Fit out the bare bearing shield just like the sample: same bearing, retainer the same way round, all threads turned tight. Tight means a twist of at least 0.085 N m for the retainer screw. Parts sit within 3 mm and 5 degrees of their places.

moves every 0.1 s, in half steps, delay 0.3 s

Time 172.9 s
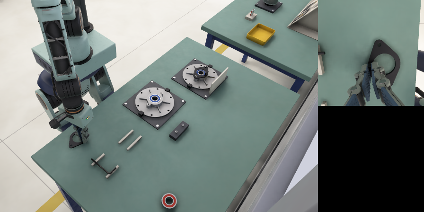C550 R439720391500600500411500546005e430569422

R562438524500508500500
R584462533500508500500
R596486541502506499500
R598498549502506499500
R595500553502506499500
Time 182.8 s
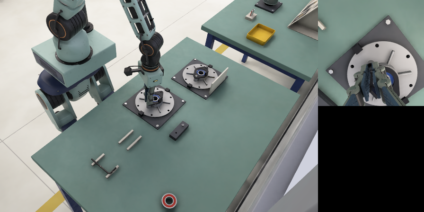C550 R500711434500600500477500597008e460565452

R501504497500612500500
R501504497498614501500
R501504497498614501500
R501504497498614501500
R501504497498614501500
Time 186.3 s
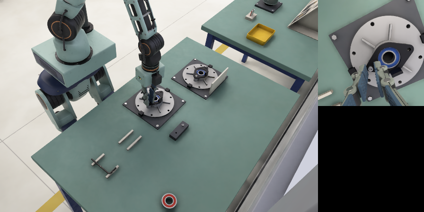C550 R501711434500600500570500572016e463566459

R500500500500384500500
R500500500500388500500
R500500500502388499500
R499500498502388499500
R499500498500388500500
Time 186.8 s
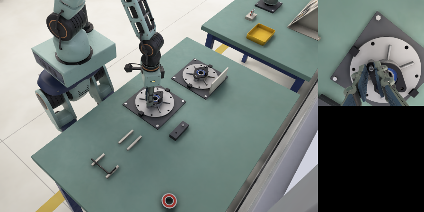C550 R501711434500600500468500595016e460565452

R498500501500386500500
R501500502500386500500
R500500500500388500500
R500500500500394500484
R500500500502434499500
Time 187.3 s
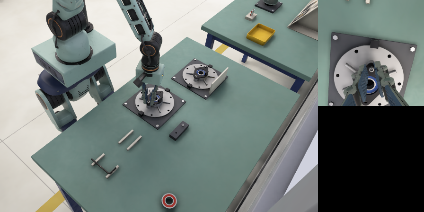C550 R500711434500600500401500516016e456566444

hold
R500500500500498500500
hold
hold
R500500500500510500500
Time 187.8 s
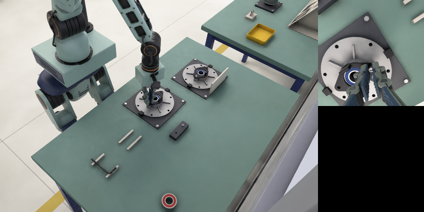C550 R500711434500600500416500446008e454567438

R500500500500550500500
R500502500500592500500
R500502500500610500500e516496534
R500502500498614501500
R503502501498614501500
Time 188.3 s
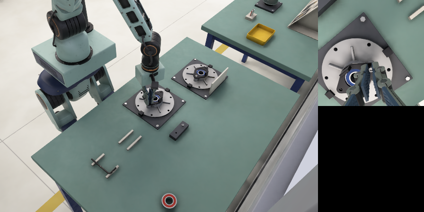C550 R500711434500600500405500470008e455566441

R502502499500614500500
R502502499500612500500
R503502501500612500500
R503502501500614500500
R504502498500614500500
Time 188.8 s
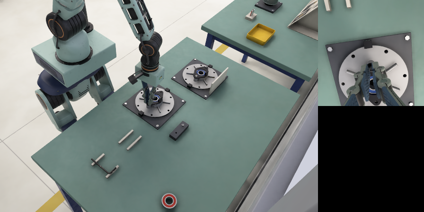C550 R500711434500600500429500570008e458565449

R504502498500614500500
R504502498498614501500
R504502498498612501500
R504502498500614500500
R504502498500612500500
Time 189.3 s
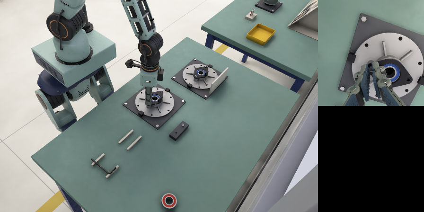C550 R500711434500600500519500598008e461565455

R504502498498614501500
R504502498498616501500
R502502499497614499500
R501502497497614499500e518508538
R501502497498612501500
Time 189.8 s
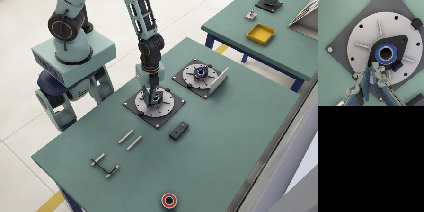C550 R500711434499600501596500528008e464566462

R501502497498612501500
R501502497498614501500
R502502499498614501500
R502502499498606501500
R502502499498564501500
